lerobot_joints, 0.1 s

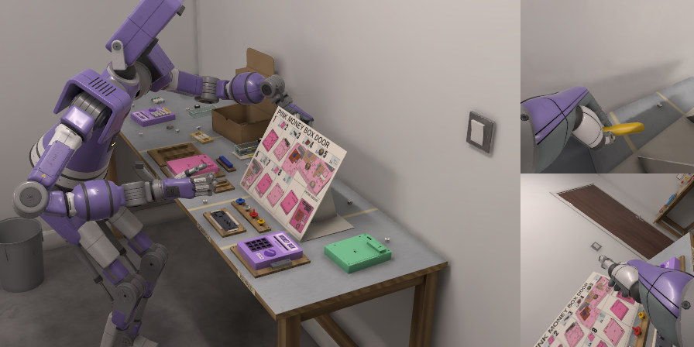R joints -1 53 -8 137 99 19 25, 421 -155 185, 50 86 7, 86 -51 11, 0, tips 65 96 80, 23 80 105, 5 84 111, -13 78 106. L joints 67 55 -28 96 59 -64 66, 609 291 122, 16 -58 -80, -86 -48 16, 0, tips 14 -35 124, 16 -55 126, 7 -45 63, -10 -44 55. Torso joints 376. Base. Camera 1110 -1968 1122, -25 86 -44, 96 28 0
{"right_j1.pos": -0.5, "right_j2.pos": 52.8, "right_j3.pos": -7.7, "right_j4.pos": 136.6, "right_j5.pos": 99.4, "right_j6.pos": 18.7, "right_j7.pos": 24.8, "right_grip.pos": 0, "right_thumb_x.pos": 64.7, "right_thumb_y.pos": 95.8, "right_thumb_z.pos": 79.9, "right_index_x.pos": 22.9, "right_index_y.pos": 80.0, "right_index_z.pos": 104.8, "right_middle_x.pos": 5.1, "right_middle_y.pos": 84.4, "right_middle_z.pos": 111.1, "right_ring_x.pos": -13.1, "right_ring_y.pos": 78.1, "right_ring_z.pos": 105.8, "left_j1.pos": 66.9, "left_j2.pos": 55.3, "left_j3.pos": -27.6, "left_j4.pos": 96.3, "left_j5.pos": 58.5, "left_j6.pos": -63.5, "left_j7.pos": 65.7, "left_grip.pos": 0, "left_thumb_x.pos": 14.1, "left_thumb_y.pos": -35.2, "left_thumb_z.pos": 123.7, "left_index_x.pos": 16.1, "left_index_y.pos": -55.4, "left_index_z.pos": 125.5, "left_middle_x.pos": 6.7, "left_middle_y.pos": -45.5, "left_middle_z.pos": 62.6, "left_ring_x.pos": -9.9, "left_ring_y.pos": -43.7, "left_ring_z.pos": 55.5, "t1.pos": 376.4, "forward.pos": 0.0, "left.pos": 0.0, "turn_left.pos": 0.0}

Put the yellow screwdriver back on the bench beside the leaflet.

{"right_j1.pos": -0.5, "right_j2.pos": 52.7, "right_j3.pos": -7.6, "right_j4.pos": 136.5, "right_j5.pos": 99.2, "right_j6.pos": 18.6, "right_j7.pos": 25.0, "right_grip.pos": 0, "right_thumb_x.pos": 64.7, "right_thumb_y.pos": 95.9, "right_thumb_z.pos": 79.9, "right_index_x.pos": 23.1, "right_index_y.pos": 79.9, "right_index_z.pos": 105.0, "right_middle_x.pos": 5.1, "right_middle_y.pos": 84.6, "right_middle_z.pos": 111.2, "right_ring_x.pos": -13.1, "right_ring_y.pos": 78.2, "right_ring_z.pos": 105.8, "left_j1.pos": 70.1, "left_j2.pos": 49.8, "left_j3.pos": -30.3, "left_j4.pos": 91.5, "left_j5.pos": 54.4, "left_j6.pos": -63.4, "left_j7.pos": 65.4, "left_grip.pos": 0, "left_thumb_x.pos": 18.1, "left_thumb_y.pos": -60.3, "left_thumb_z.pos": 113.5, "left_index_x.pos": 22.3, "left_index_y.pos": -26.3, "left_index_z.pos": 109.9, "left_middle_x.pos": 6.6, "left_middle_y.pos": -44.7, "left_middle_z.pos": 63.4, "left_ring_x.pos": -9.9, "left_ring_y.pos": -43.7, "left_ring_z.pos": 55.5, "t1.pos": 376.4, "forward.pos": 0.0, "left.pos": 0.0, "turn_left.pos": 0.0}
